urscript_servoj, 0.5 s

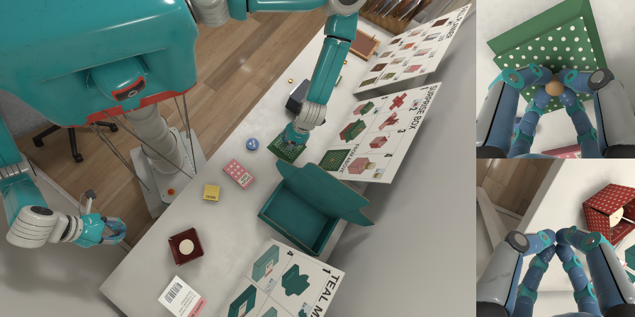R joints 19 20 -13 116 47 -99 16, 419 -158 111, 21 47 -86, 89 27 37, 4, tips 0 -9 123, 9 0 124, 0 9 124, -9 0 124. L joints 76 87 -116 110 -95 43 83, 339 463 48, 0 0 -100, 72 70 0, 13, tips 0 12 122, 14 0 122, 0 -14 122, -13 0 123. Torso joints 503. Base. Camera 575 76 856, -29 21 -93, 41 91 8
servoj([0.3255, 0.3501, -0.2347, 2.0214, 0.8147, -1.7213, 0.2837]) # right
rq_move(247) # right
set_thumb([0.000, -0.009, 0.123]) # right
set_index([0.009, 0.000, 0.124]) # right
set_middle([0.000, 0.009, 0.124]) # right
set_ring([-0.009, 0.000, 0.124]) # right
servoj([1.3193, 1.5120, -2.0251, 1.9257, -1.6640, 0.7568, 1.4410]) # left
rq_move(229) # left
set_thumb([0.000, 0.012, 0.122]) # left
set_index([0.014, 0.000, 0.122]) # left
set_middle([0.000, -0.014, 0.122]) # left
set_ring([-0.013, 0.000, 0.123]) # left
set_torso([0.503])
set_base([0.000, 0.000, 0.0000])

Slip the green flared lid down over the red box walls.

rq_move(249) # right
set_thumb([0.000, -0.008, 0.123]) # right
set_index([0.008, 0.000, 0.123]) # right
set_middle([0.000, 0.008, 0.123]) # right
set_ring([-0.008, 0.000, 0.123]) # right
servoj([1.4263, 1.5268, -1.9583, 2.1510, -1.7316, 0.9235, 1.6190]) # left
rq_move(254) # left
set_thumb([0.000, 0.005, 0.117]) # left
set_index([0.001, 0.000, 0.116]) # left
set_middle([0.000, -0.001, 0.115]) # left
set_ring([0.000, 0.000, 0.115]) # left
set_base([0.000, 0.000, -0.0001])
